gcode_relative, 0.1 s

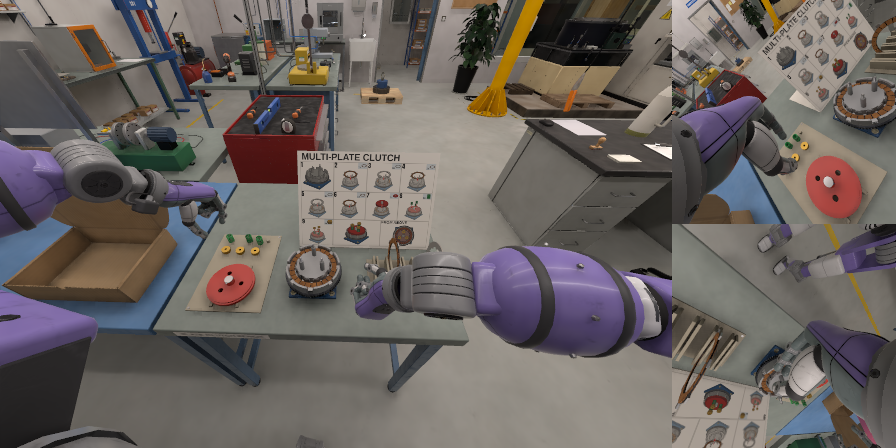R 350 21 1018, 79 43 -44, -56 20 -81, 14, tips 13 23 124, 23 52 125, 7 52 126, -10 44 56. L 368 381 1072, 0 0 -100, -98 22 0, 22, tips 15 -21 125, 15 -72 126, 6 -43 74, -10 -40 66. Base. Head 14 45. Camera 83 20 1437, 69 17 -70, 24 -97 0

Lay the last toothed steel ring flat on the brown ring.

T1 G91 G1 X5.7 Y-17.5 Z3.9 A2.4 B3.5 C-4.6 S14.1
T2 G91 G1 X0.0 Y0.0 Z0.0 A0.0 B0.0 C0.0 S21.3
